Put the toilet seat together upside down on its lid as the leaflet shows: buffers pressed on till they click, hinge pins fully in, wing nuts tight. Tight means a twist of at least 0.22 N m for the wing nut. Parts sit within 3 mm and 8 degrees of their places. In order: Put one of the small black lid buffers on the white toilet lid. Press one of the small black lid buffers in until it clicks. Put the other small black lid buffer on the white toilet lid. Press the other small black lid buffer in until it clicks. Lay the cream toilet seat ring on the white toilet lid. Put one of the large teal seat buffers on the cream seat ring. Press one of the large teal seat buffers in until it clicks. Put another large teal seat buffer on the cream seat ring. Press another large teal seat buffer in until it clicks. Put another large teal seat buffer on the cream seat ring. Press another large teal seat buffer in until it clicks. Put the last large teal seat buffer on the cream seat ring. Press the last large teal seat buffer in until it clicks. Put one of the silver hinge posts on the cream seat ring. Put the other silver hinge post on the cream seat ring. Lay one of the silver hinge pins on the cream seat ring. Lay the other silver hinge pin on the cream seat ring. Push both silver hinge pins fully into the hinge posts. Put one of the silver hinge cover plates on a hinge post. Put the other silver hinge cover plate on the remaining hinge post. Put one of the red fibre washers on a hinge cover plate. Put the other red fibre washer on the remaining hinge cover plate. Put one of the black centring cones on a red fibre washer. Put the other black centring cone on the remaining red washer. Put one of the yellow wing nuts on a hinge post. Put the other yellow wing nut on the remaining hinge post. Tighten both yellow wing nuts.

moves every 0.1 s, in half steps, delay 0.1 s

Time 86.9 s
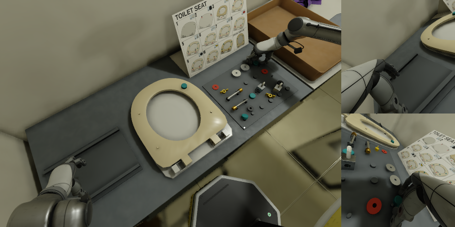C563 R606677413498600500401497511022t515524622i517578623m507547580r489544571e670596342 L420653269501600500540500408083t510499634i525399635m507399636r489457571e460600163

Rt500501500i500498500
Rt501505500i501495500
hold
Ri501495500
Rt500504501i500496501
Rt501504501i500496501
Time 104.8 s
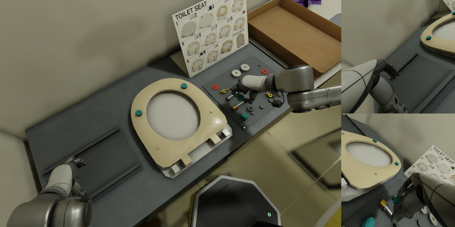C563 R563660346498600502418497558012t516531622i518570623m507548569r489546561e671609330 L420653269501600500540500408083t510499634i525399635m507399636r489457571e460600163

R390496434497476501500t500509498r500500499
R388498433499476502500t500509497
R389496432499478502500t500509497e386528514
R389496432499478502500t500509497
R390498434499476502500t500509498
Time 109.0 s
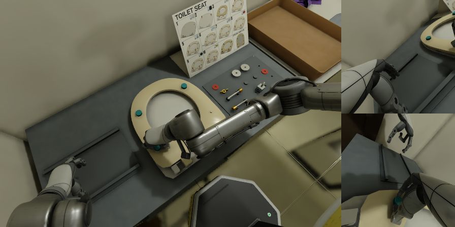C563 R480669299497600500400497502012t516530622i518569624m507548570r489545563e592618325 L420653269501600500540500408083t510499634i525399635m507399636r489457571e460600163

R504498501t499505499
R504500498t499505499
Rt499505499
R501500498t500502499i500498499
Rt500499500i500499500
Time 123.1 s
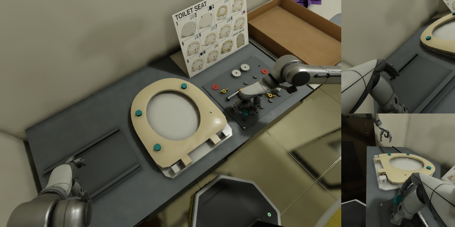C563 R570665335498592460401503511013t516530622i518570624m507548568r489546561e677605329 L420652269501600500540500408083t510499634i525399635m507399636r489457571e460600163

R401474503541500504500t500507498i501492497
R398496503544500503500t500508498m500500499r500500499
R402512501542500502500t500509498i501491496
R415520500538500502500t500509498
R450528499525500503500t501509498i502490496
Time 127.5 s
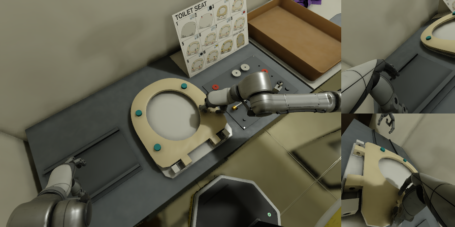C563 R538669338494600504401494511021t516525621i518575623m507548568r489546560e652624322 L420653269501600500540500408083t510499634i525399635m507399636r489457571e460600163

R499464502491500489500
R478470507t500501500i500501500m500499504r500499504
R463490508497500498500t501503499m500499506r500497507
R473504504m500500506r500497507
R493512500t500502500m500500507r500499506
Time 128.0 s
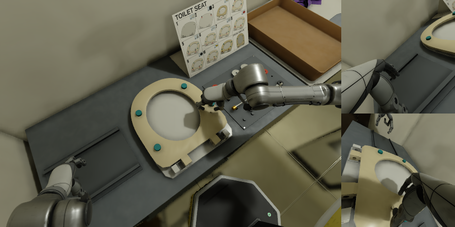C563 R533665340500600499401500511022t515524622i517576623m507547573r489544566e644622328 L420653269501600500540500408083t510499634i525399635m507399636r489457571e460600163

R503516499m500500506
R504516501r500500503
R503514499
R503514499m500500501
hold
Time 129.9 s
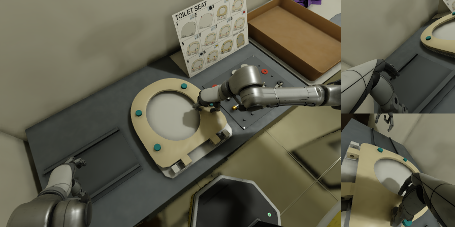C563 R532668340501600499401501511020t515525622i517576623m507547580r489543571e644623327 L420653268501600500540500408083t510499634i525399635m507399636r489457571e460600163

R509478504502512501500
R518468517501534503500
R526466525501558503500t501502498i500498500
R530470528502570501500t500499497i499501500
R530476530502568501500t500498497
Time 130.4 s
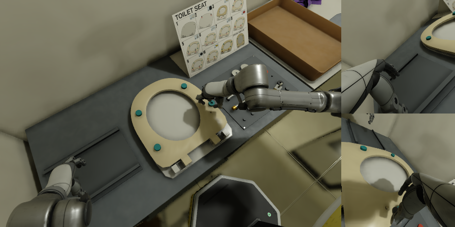C563 R537661345500600499412500548019t516526624i517575623m507547580r489543571e644629317 L420652268501600500540500408083t510499634i525399635m507399636r489457571e460600163

R524482526503554499500
R515490517503538499500
R509494511503520499500
hold
hold
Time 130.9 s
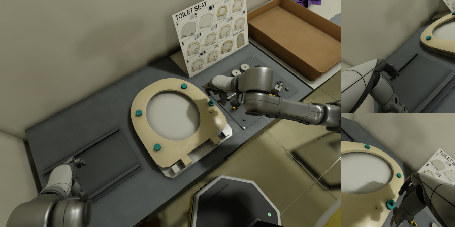C563 R540658349499600500431499572022t515524622i517577623m507547580r489543571e641633310 L420653269501600500540500408083t510499634i525399635m507399636r489457571e460600163

hold
hold
hold
R501500498500502500500
hold
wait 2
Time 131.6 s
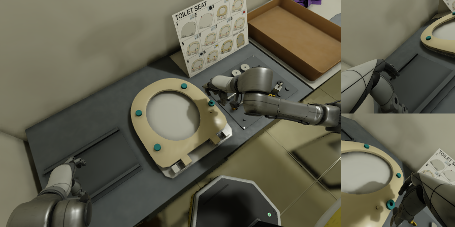C563 R540658349500600500431499573023t515524622i517577623m507547580r489543571e640633310 L420653269501600500540500408083t510499634i525399635m507399636r489457571e460600163

Rt500499501i500502502
Rt499494506i499509508
Rt496483512i498522512
Rt495473510i500528508
Rt496475504i501522502
Ri501511499
Rt499493498
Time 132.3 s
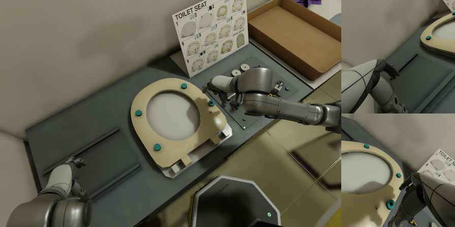C563 R540658349500600500431499573069t509494634i516611635m507547580r489543571e640633310 L420653269501600500540500408083t510499634i525399635m507399636r489457571e460600163

hold
hold
hold
hold
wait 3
R506500502493502510500t501505501i500493501
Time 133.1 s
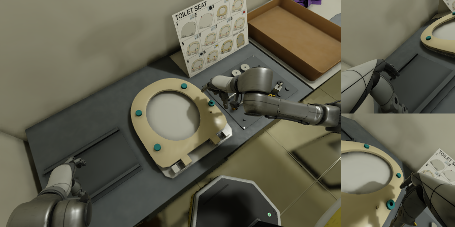C563 R540658349500600501431499573074t509490633i516612634m507547580r489543571e640633310 L420653269501600500540500408083t510499634i525399635m507399636r489457571e460600163

R509500504485506521500t501508501i500490501
R515502506478512536500t502510501i500489501
R519506508470514547500t502510500i500490500
R519510508465516551500t502510500i500490500
R519510508465518551500t502510500i500490500
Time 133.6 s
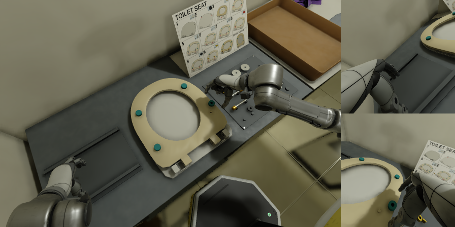C563 R542660350465592479440495580050t511505634i516595635m507547580r489543571e651635300 L420653269501600500540500408083t510499634i525399635m507399636r489457571e460600163

R520510506466518554500t502510500i500490500
R520512506466518554500t502510500i500489500
R518512505467516552500t502510500i500490500
R515512506469516549500t501509500i500495500
R514510505476514539500t499498500
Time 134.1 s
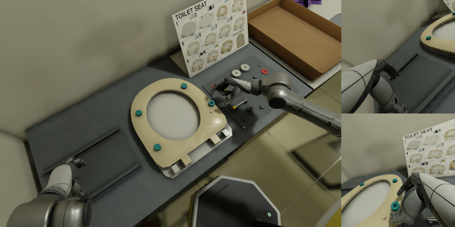C563 R544661351424555464455497589027t514520634i516580635m507547580r489543571e662635290 L420653269501600500540500408083t510499634i525399635m507399636r489457571e460600163

R511508502482510526500t500502499i501493499m500500499r500500499
R506502502491504513500t500499500i500498500m499500500r501500500
Rt501504500
Rt500503500i500499500
Rt501509499i501492499m500500498r499501498
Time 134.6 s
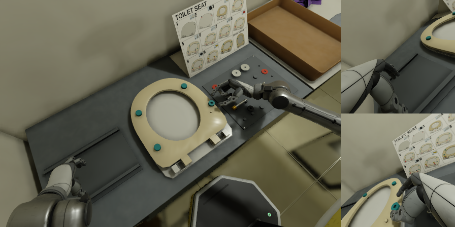C563 R545662351417542464459499591024t514522634i517577635m506547580r490543571e664633290 L420653269501600500540500408083t510499634i525399635m507399636r489457571e460600163

Rt500501500i499501500m500500501r499500500
Ri499504500m500500501
hold
hold
hold
R493508495
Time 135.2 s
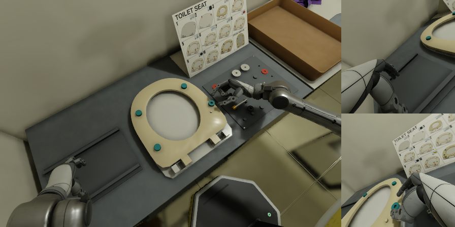C563 R545662351417542464459499591023t514523634i516578635m506547580r489543571e664633290 L420653269501600500540500408083t510499634i525399635m507399636r489457571e460600163

R486518493
R482520490498502499500
R486520493
R492516494
R498512499
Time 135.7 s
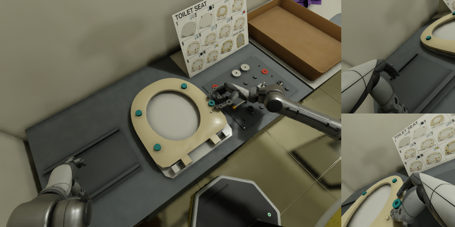C563 R541666350417542464460500592023t514523634i516578635m506547580r489543571e660635288 L420653269501600500540500408083t510499634i525399635m507399636r489457571e460600163

R503510499
Rt500501500i500499500
Rt501504500i500496500
hold
Ri500496500
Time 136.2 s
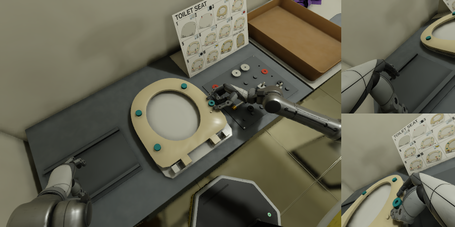C563 R541667349417542463460501592022t514524634i517576635m506547580r489543571e660635289 L420653268501600500540500408083t510499634i525399635m507399636r489457571e460600163

Ri500496500
Rt501504500i500496500
Ri500496500
Rt501505500i500496500
Ri500496500
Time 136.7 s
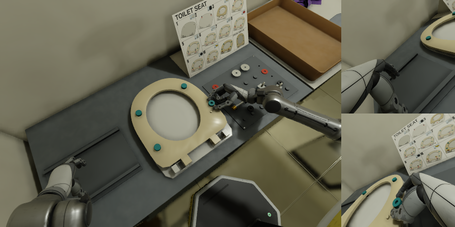C563 R541667349417542463460501592019t514524634i517571635m506547580r489543571e660635289 L420653268501600500540500408083t510499634i525399635m507399636r489457571e460600163

Rt501506500i500496500
Ri500495500
Rt501507500i500495500
Rt501504499i500498499
Rt501509498i501495498m500500499r500500499
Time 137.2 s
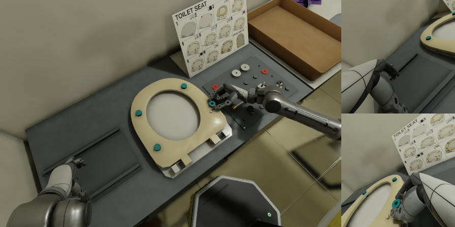C563 R541667349417541463460501592015t514525635i517566636m506547580r489543571e660635289 L420653268501600500540500408083t510499634i525399635m507399636r489457571e460600163

Rt501513497i501491497m500500496r500500497
Rt501515497i501491497
Rt501515497i501491497m500500497r500500497
Rt501514497m500500497r500500497
Rt501514497m500500497r500500497
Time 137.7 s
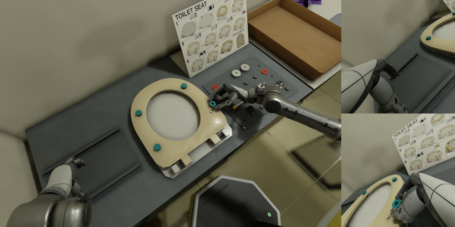C563 R541667349417542463460501592014t514525634i517564635m507548576r489543567e660635289 L420653268501600500540500408083t510499634i525399635m507399636r489457571e460600163

Rt501514497m500500497r500501497
Rt501514497m500500497r500501497
Rt501511498i501494498r500500498
R503506499t500504499i500498499m500500501r500499501
R503502499t500499500i500501500
R504502498495500497500r500500502
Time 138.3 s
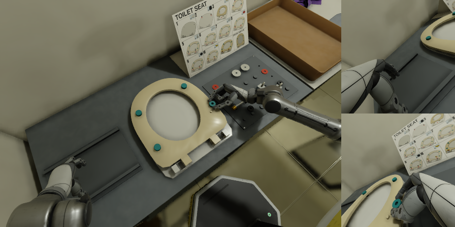C563 R540667349417542463460501592015t514526634i517565635m507548573r489543564e660636289 L420653268501600500540500408083t510499634i525399635m507399636r489457571e460600163

R506502495487500494500t500499500
Rt500498500i500500499
R505500496498500499500t499496500i499502500
Rt499496500i499503500
Rt501505500i499504501m500499506r500500506
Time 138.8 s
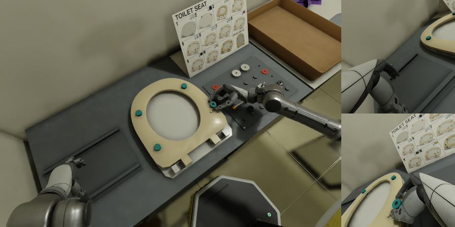C563 R541667349418542461460508591020t514522634i517567635m507548574r489544565e659636287 L420653269501600500540500408083t510499634i525399635m507399636r489457571e460600163

Rt501507500i499503501
Rt501507500m500500505
Rt500501500
Rt500504499i500497499m500501500
Rt500508498i501493498m500500497r500500497
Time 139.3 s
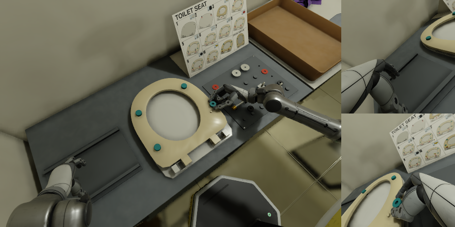C563 R541667348418542461460508591014t515527634i517568635m507547580r489544571e659636287 L420653269501600500540500408083t510499634i525399635m507399636r489457571e460600163

Rt501511498i502490497
Rt500510498i501490497m500500497r500500497
Rt500508499i500492498m500500497r500500497
Rt500504499i500495499m500500497r500500497
Rt500506499m500500497r500501497
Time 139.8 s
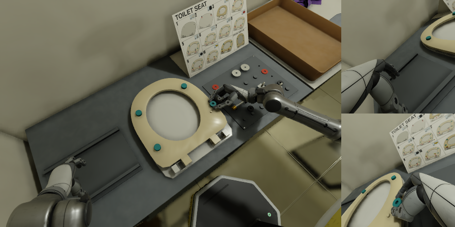C563 R541667349418542461460508591013t515528634i517567635m507548575r489544566e659636287 L420653269501600500540500408083t510499634i525399635m507399636r489457571e460600163

Rt500508498i501493498m500500497r500501497
Rt500509498i501492498m500500497r500501497
Rt500511497i501490497m500500497r500501497
R501498498t500510498m500500497
R501496498t500511498m500500497r500501498
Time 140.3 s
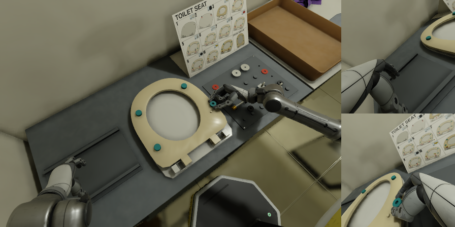C563 R541667349418542461460508591012t515529634i517567635m507548570r489545561e659636287 L420653269501600500540500408083t510499634i525399635m507399636r489457571e460600163

R503492499t500509498i501491497m500501498r500501499
R503488499t500506499i501494499
R501488498501498498500t500504499i501496499m500500501r500500501
R499488497505496493500t500505499m500499503r500499502
R499490497505492489500t500505499r500499503
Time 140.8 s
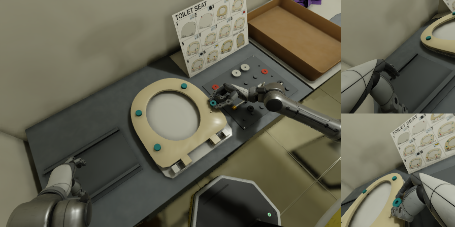C563 R541665348420545460459507591013t515528634i517567635m507548570r489546561e659636287 L420653269501600500540500408083t510499634i525399635m507399636r489457571e460600163

R498492496507490486500t499505499i500495499
R496492495510488482500
R495490494512484479500
R496490492516482477500t500505499i501494498m500500501
R494490491518480474500t499506499i501492498
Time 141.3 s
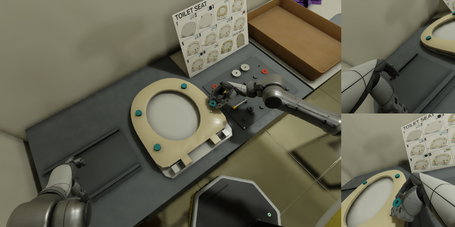C563 R540664346435562456449507586013t515528634i517567635m507547571r489545564e658635295 L420653269501600500540500408083t510499634i525399635m507399636r489457571e460600163

R492492490519478472500t500508499m500501499r500500499
R492492487523478470500t500509498i502491497m500501498r500501498
R492492487526476469500t500511498i502490497m500501497
R490492483529474469500t500511497i502489496r500501498
R490492483531472468500t500512497i501490497
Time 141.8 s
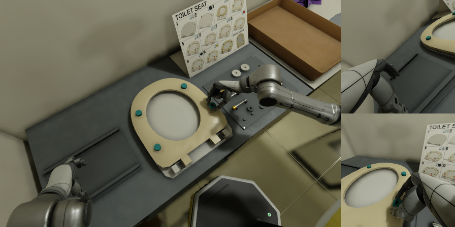C563 R538663343466586463433505574013t515528634i517566635m507549569r489546561e653632307 L420653269501600500540500408083t510499634i525399635m507399636r489457571e460600163

R491494482534472468500t500511497
R489494480538472470500t500511497
R489494478539472471500t500511498
R490496476541472472500t500511498
R490498476542472473500t500511498m500500499
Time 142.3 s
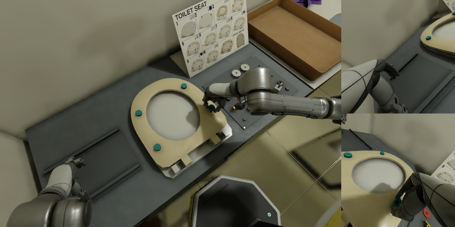C563 R537662340497599489418503558012t515529634i517566635m507549568r489547561e646629316 L420653269501600500540500408083t510499634i525399635m507399636r489457571e460600163

R491500477545472477500t500511498
R494500477546472478500t500511498
R494502477545472480500t500511497
R494504477546474483500t500511497
R495504475546474486500t499509498i501491498
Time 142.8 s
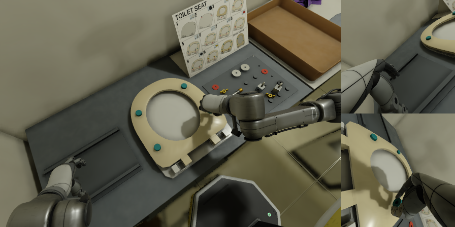C563 R535662335515593534407502536012t515529634i517566635m507549567r489547561e637628320 L420653269501600500540500408083t510499634i525399635m507399636r489457571e460600163

R497504476544476489500t499508498i501492498
R499506480543476491500t499509498i501490497
R500508483542478492500t499508498i501491497
R500508483539480495500t499507499i501493498e494496508
R501506484538480497500t499504499i501496499m500500502r500499501
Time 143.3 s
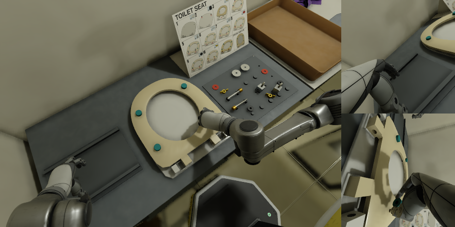C563 R533663331511569572401501514013t515528634i517566635m507549567r489547561e635629320 L420653269501600500540500408083t510499634i525399635m507399636r489457571e460600163

R502508487536482498500t499506499i501495499m500499503
R501508488530484499500t499505499i501496499r500499502
R501506488526484501500t499505499m499500502
R503506492522488500500t499505499r500500502
R502508494519490501500t499505499m500500502
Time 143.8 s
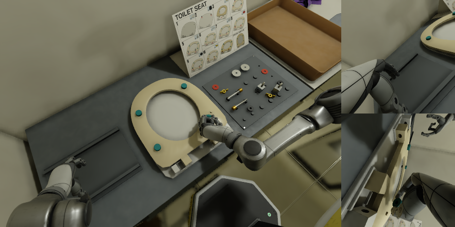C563 R532664328498542591400500498013t515528634i517567635m507548571r489545563e635628321 L420653269501600500540500408083t510499634i525399635m507399636r489457571e460600163

R502508494514492500500t499505499
R502508497509496501500t499505499i500495498
R503508499504498501500t499505499
R503508499t499505499
R503506499t499505499
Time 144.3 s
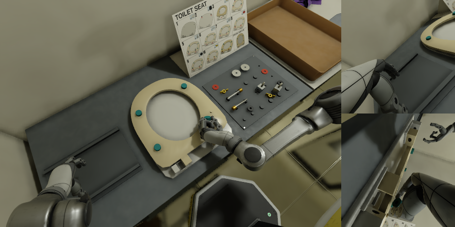C563 R532667328494534594400500494013t515528634i517567635m507548572r489546564e635628321 L420653269501600500540500408083t510499634i525399635m507399636r489457571e460600163

R503504499t499505499
R503502499t499502500i500498500
Rt500501500i500500501
Rt500499500i500501500
hold
